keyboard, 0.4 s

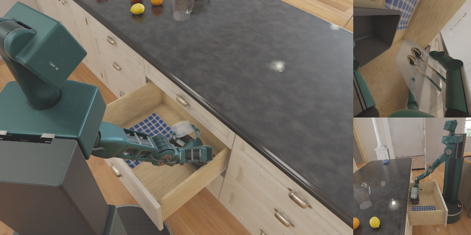R 30 1127 830, -42 23 88, -16 -97 17, 129, tips 0 -116 132, 45 26 156, -45 26 156. Camera 1295, 0 77 64, 100 1 0

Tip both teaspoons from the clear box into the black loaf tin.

> a10 r29 w1 x15
